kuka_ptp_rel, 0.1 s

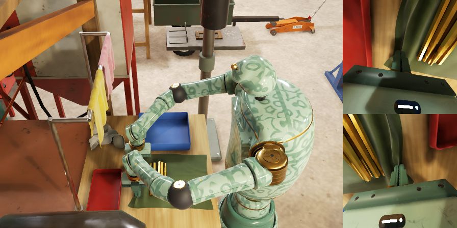R joints 80 11 -85 67 107 -104 -1, 543 -45 20, -1 0 -100, 100 0 -1, 2. L joints 91 21 -104 76 114 -87 -8, 542 114 19, -1 -1 -100, -100 -1 1, 2. Torso joints 329. Base. Camera 403 972 1235, -1 -75 -66, -100 1 0

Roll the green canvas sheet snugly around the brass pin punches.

R: PTP_REL {A1 0.28, A2 0.09, A3 0.00, A4 0.50, A5 0.40, A6 -0.38, A7 0.55}
R: GRIP(0.0)
L: PTP_REL {A1 0.33, A2 0.14, A3 0.06, A4 0.38, A5 0.31, A6 -0.31, A7 0.29}
L: GRIP(0.2)
